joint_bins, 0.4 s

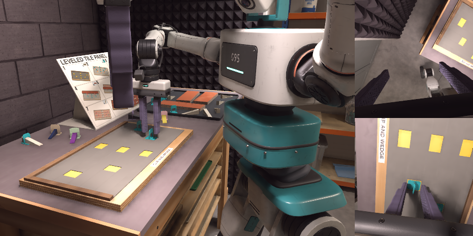R joints 107 52 -103 128 -81 84 20, 348 -193 953, 0 0 -100, 81 -59 0, 34. L joints 140 40 -116 82 125 -104 37, 458 268 1193, 0 0 -100, 0 -100 0, 128. Torso joints 361. Base. Camera 475 686 1277, -23 -92 -31, -97 24 -1

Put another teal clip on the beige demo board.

137 136 136 126 140 139 116 68 128 128 128 128 128 128 128 255 128 128 128 128
